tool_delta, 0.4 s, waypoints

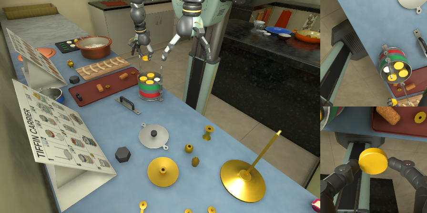R -78 427 926, 11 99 13, -77 0 63, 38, tips 0 -29 145, 23 88 140, 0 27 146, -23 89 140. L 104 275 596, 0 100 1, -98 0 -18, 126, tips 0 86 139, 23 -84 140, 0 -84 140, -23 -84 140. Base. Camera 1456, 1 67 75, 100 -2 0

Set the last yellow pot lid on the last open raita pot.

R486440469506500534485t500504499i500500500m500493499r500498501 L500500500500500500500t500500499i500499500m500500500r500500500
